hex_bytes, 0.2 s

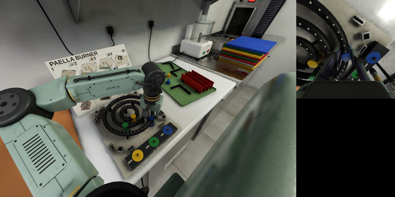R 15 437 319, 1 100 -1, 94 -1 -34, 25. Base. Head -40 43. Camera 487, 0 68 73, 100 0 0

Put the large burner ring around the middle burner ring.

7FF7FB80B7E4802800FFF800800800800800
